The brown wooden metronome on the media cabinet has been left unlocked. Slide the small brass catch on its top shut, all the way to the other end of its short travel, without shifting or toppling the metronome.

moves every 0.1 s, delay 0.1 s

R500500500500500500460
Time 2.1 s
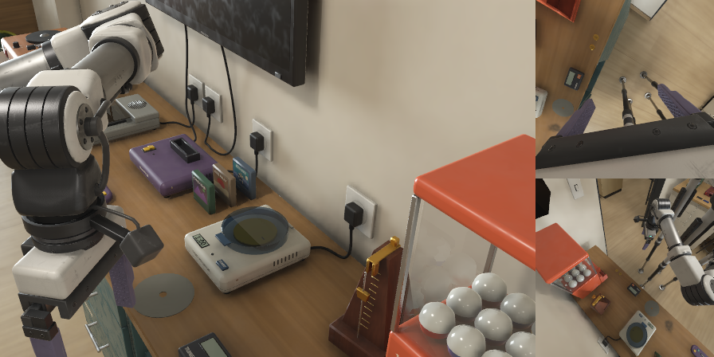C532 R456608346504600494475495403110e448562438

R506500505501498499460
R515500512502494498460
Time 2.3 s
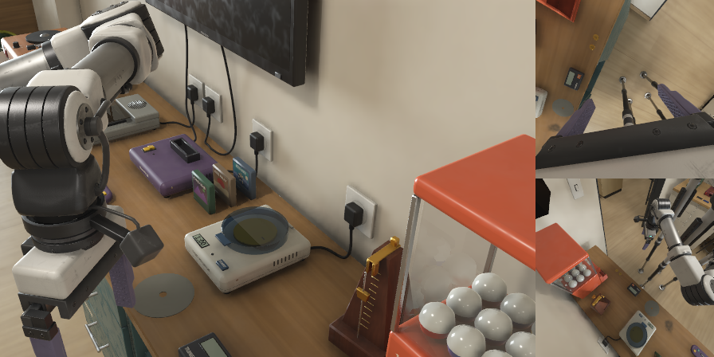C532 R456608346504600494475495403110e448562438

R526500521503491497500
R535501528504489496460
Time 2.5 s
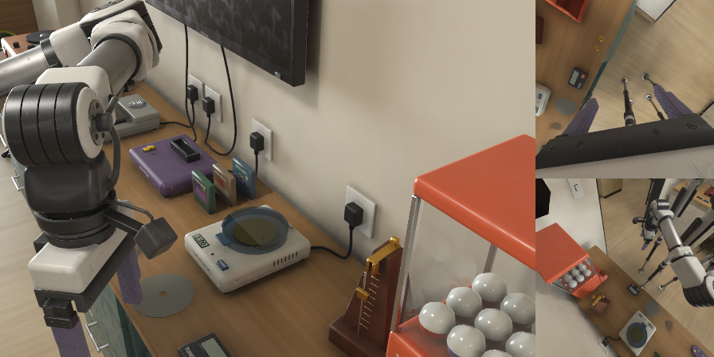C532 R460608349506600496480498402090e447561439

R542501533504487496472
R545501536504486495500
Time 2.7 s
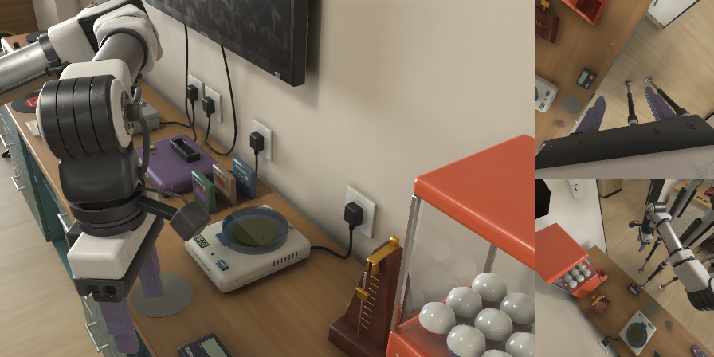C532 R470608357510600501491502400056e445559444

R546500537504487494500
R546500537504487494500e494500511
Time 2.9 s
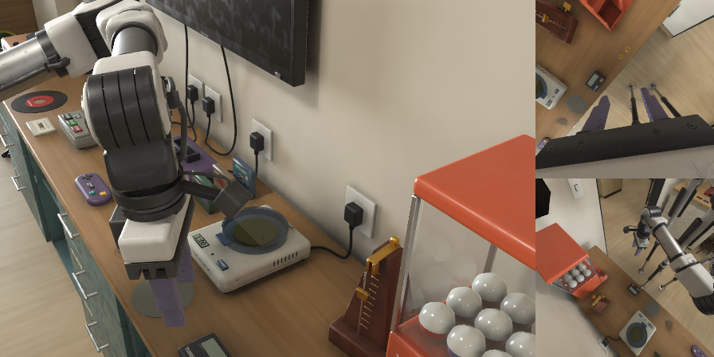C532 R479608365513599505501504400055e443558447

R547501537503487494500
R547502537503487494500
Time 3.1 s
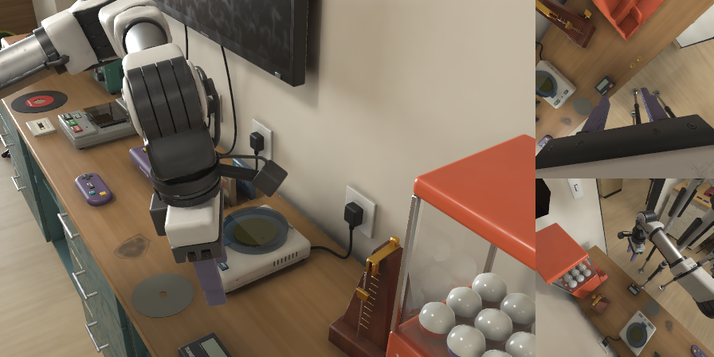C532 R489609373517598508510507401055e442559449

R546502537503487493500
R546501536503487493500
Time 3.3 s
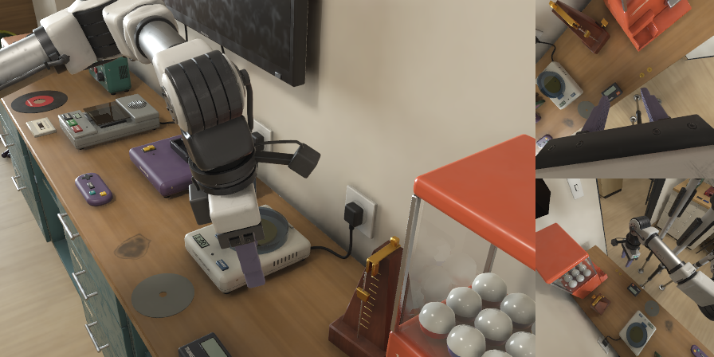C532 R496609379519598511518508402055e441559450

R546502536503487493500
R546502536502488493500
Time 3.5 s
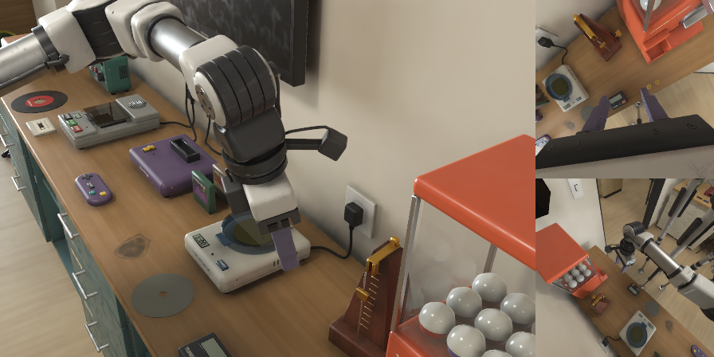C532 R505609387522596515527509404055e440559451

R546503536502488492500
R546504536502488492500
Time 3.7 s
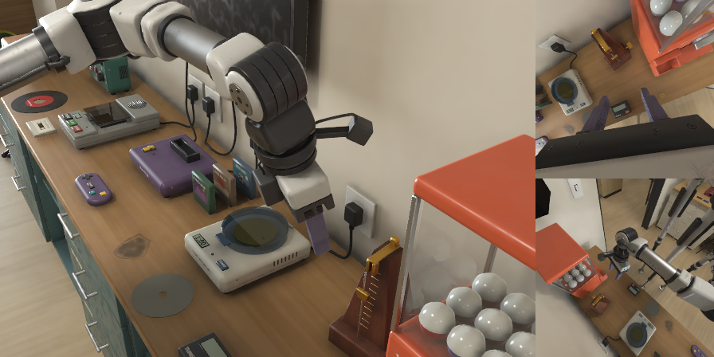C532 R515609395525595518536509407055e441559451

R546505536502488492500
R546507536502488492500
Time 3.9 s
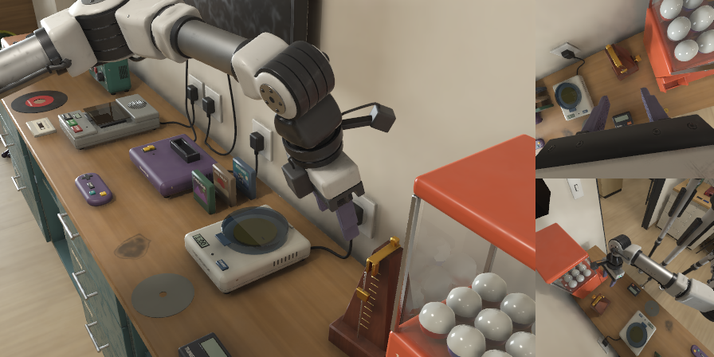C532 R524610403528593522545508411055e441560450

R546509535501488491500
R545512534501488491500
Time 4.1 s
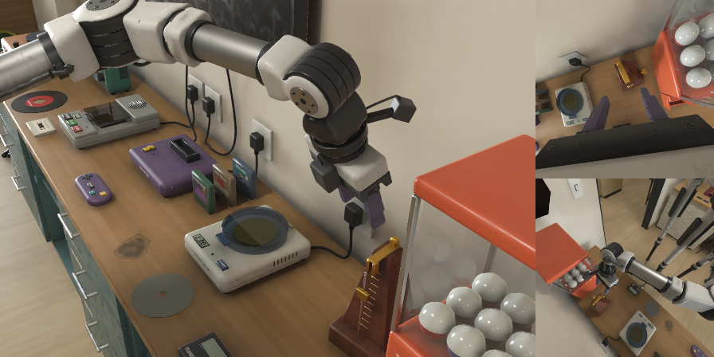C532 R536612413532591527555505417055e443563448

R539515529501489491500
R530519522501491493500
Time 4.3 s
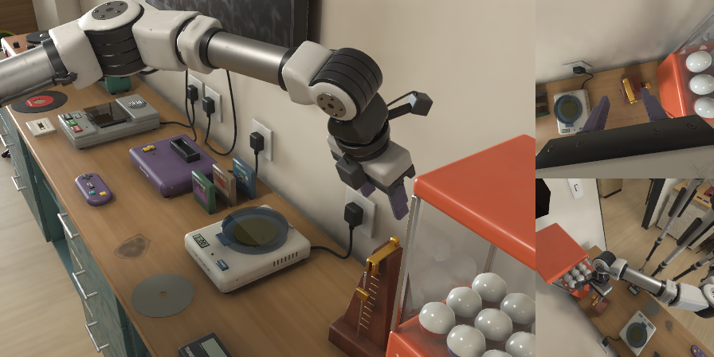C532 R542614418534589530560503420055e445564447

R518516513501495495500
R508512506500498497500
